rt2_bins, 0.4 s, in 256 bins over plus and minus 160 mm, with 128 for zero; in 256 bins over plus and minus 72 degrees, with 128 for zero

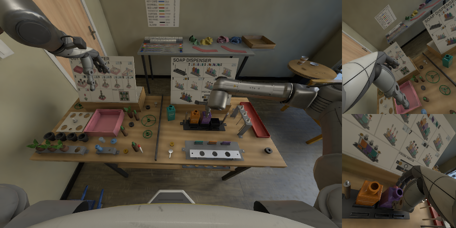R 608 -231 135, 2 -1 -100, 93 -36 2, 45, tips 14 20 134, 26 82 135, 7 81 135, -11 44 69. L 538 286 425, 0 0 -100, -100 0 0, 104, tips 9 10 133, 25 -112 135, 6 -113 135, -11 -113 131. Base. Head 0 50. Camera 133 1 687, 64 0 -77, 0 -100 0

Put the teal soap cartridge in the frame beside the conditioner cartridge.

0 128 128 133 128 128 128 143 128 128 128 128 128 128 128 128 128 128 128 128 128 128 128 128 128 128 0 128 128 128 128 128 128 128 128 128 128 128 128 128 128 128 128 128
